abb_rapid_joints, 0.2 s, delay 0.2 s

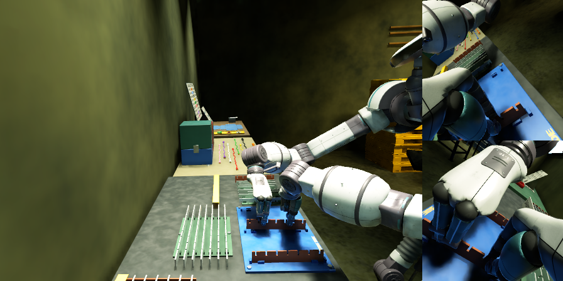R joints 76 18 -55 86 76 -70 -39, 722 131 52, 5 9 -99, 0 100 9, 0, tips 21 50 153, 25 67 155, 9 56 78. L joints 77 53 -63 108 96 -62 -48, 623 131 47, 4 -6 -100, 1 100 -6, 0, tips 22 -48 152, 25 -65 155, 9 -56 78. Torso joints 479. Base. Camera 869 1078 558, 3 -98 -20, -100 -3 -4
T_ROB_R: MoveAbsJ [76.5,17.6,-55.2,86.2,76.2,-70.5,-39.1], vmax, fine, tool0;
T_ROB_R: g_MoveTo 0.0;
T_ROB_R: Set_thumb [21.0,49.9,152.8];
T_ROB_R: Set_index [24.7,66.9,154.9];
T_ROB_R: Set_middle [8.6,56.2,78.3];
T_ROB_L: MoveAbsJ [77.0,52.9,-63.5,108.0,95.9,-62.1,-47.9], vmax, fine, tool0;
T_ROB_L: g_MoveTo 0.0;
T_ROB_L: Set_thumb [22.4,-48.2,152.2];
T_ROB_L: Set_index [25.3,-65.5,154.5];
T_ROB_L: Set_middle [8.6,-56.1,78.4];
Set_torso [479.1];
Set_base [0.0,0.0,0.0];

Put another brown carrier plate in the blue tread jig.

T_ROB_R: MoveAbsJ [76.2,17.3,-55.3,84.9,77.1,-71.0,-39.8], vmax, fine, tool0;
T_ROB_R: Set_thumb [26.2,85.2,135.2];
T_ROB_R: Set_index [32.7,29.9,134.9];
T_ROB_R: Set_middle [8.6,55.6,78.8];
T_ROB_L: MoveAbsJ [76.7,52.3,-63.5,106.7,97.1,-62.8,-48.9], vmax, fine, tool0;
T_ROB_L: Set_thumb [26.0,-82.1,136.2];
T_ROB_L: Set_index [31.9,-30.7,135.6];
T_ROB_L: Set_middle [8.6,-55.5,78.9];
Set_base [-0.1,0.0,0.0];
